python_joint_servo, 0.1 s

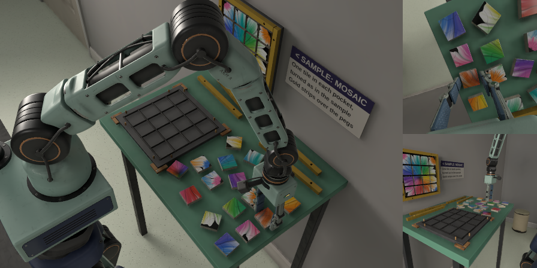R joints 31 51 -2 104 4 25 -31, 438 -258 28, 0 0 -100, 7 100 0, 55. Torso joints 438. Base. Camera -58 -628 1035, 39 53 -75, 80 -60 0
arm.servo_j([0.532, 0.898, -0.039, 1.807, 0.068, 0.435, -0.546])
arm.gripper.move(0.055)
torso.move(0.438)
base.move(0.000, 0.000, 0.000)

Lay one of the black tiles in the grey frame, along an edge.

arm.gripper.move(0.015)
